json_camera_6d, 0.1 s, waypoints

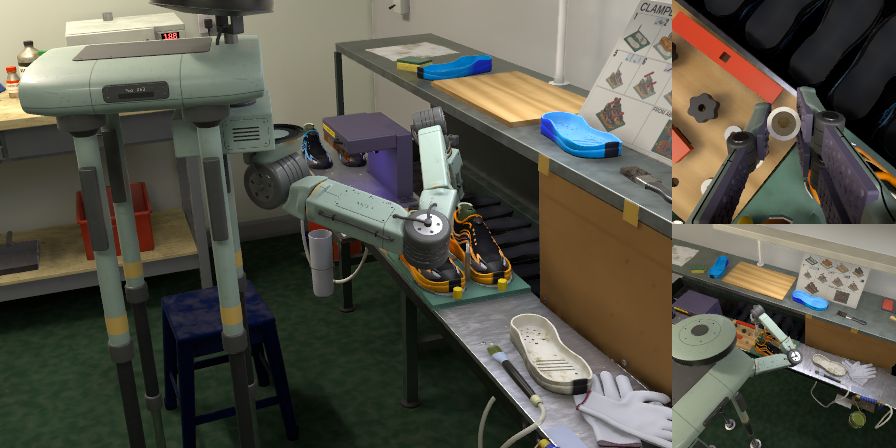R 294 -73 2045, 31 65 69, 82 18 -54, 20. Base. Camera 859, -5 -92 -38
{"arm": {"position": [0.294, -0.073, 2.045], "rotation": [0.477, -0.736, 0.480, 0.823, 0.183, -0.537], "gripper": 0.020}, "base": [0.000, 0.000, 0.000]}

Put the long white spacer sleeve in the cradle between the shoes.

{"arm": {"position": [0.281, -0.101, 2.015], "rotation": [0.463, -0.741, 0.487, 0.831, 0.171, -0.529], "gripper": 0.014}, "base": [0.000, 0.000, 0.000]}
